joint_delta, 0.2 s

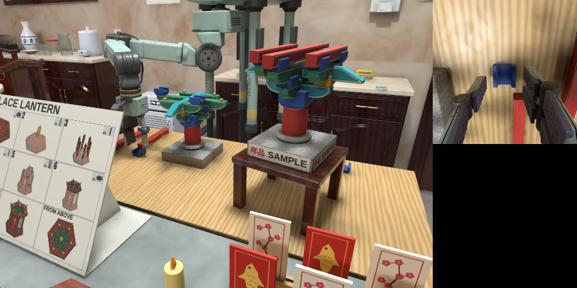R joints 42 98 -91 115 -83 86 49, 652 119 57, -1 0 -100, 41 -91 0, 47. Torso joints 615. Base. Camera 1069 962 421, -62 -68 -39, -73 68 -2

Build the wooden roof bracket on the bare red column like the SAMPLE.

R498489481503482488503500
